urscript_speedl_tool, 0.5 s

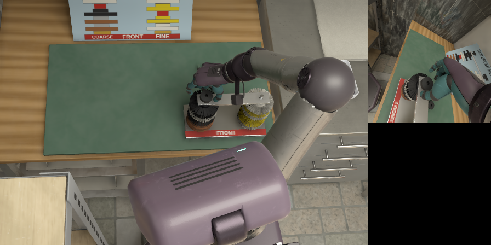R 151 1196 596, -1 100 -5, -97 0 25, 42, tips 15 8 125, 15 85 125, 7 44 74, -10 40 66, -21 39 59. Base. Camera 1411, 7 92 39, 100 -8 0

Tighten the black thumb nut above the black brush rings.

speedl(in_tool([0.040, 0.032, 0.002, 0.01, -0.06, -0.17]), a=5)
rq_move(144)
set_thumb([0.000, 0.000, 0.000])
set_index([0.000, 0.000, 0.000])
set_middle([0.000, 0.000, 0.000])
set_ring([0.000, 0.000, 0.000])
set_little([0.000, 0.000, 0.000])
set_base([0.000, 0.000, 0.000])
